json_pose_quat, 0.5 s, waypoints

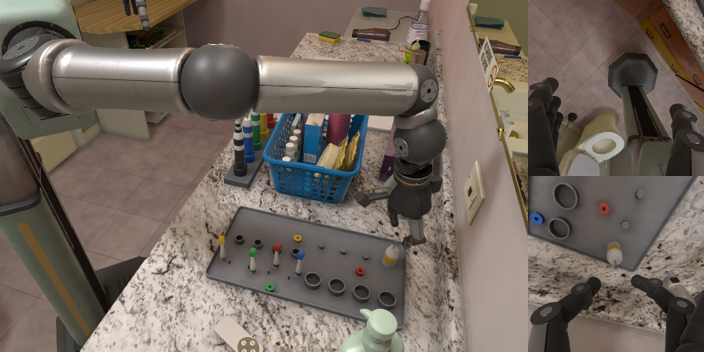R 615 -588 112, 15 1 -99, 23 97 4, 35, tips 0 -27 145, 23 102 129, 0 26 146, -23 102 129. L 301 204 345, 0 0 -100, 0 -100 0, 126, tips 0 76 145, 23 -74 147, 0 -74 147, -23 -74 147. Base. Camera 161 -924 670, 32 70 -64, 91 -42 0
{"right": {"position": [0.615, -0.588, 0.112], "rotation": [0.074, 0.116, 0.990, 0.013], "gripper": 0.035, "thumb": [0.000, -0.027, 0.145], "index": [0.023, 0.102, 0.129], "middle": [0.000, 0.026, 0.146], "ring": [-0.023, 0.102, 0.129]}, "left": {"position": [0.301, 0.204, 0.345], "rotation": [0.001, -1.000, 0.000, 0.001], "gripper": 0.126, "thumb": [0.000, 0.076, 0.145], "index": [0.023, -0.074, 0.147], "middle": [0.000, -0.074, 0.147], "ring": [-0.023, -0.074, 0.147]}, "base": [0.000, 0.000, 0.000]}

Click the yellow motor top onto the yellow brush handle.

{"right": {"position": [0.613, -0.586, 0.056], "rotation": [0.074, 0.120, 0.990, 0.012], "gripper": 0.036, "thumb": [0.000, -0.026, 0.145], "middle": [0.000, 0.025, 0.146], "ring": [-0.023, 0.103, 0.129]}, "left": {"position": [0.301, 0.205, 0.345], "rotation": [0.000, -1.000, 0.000, 0.001]}}
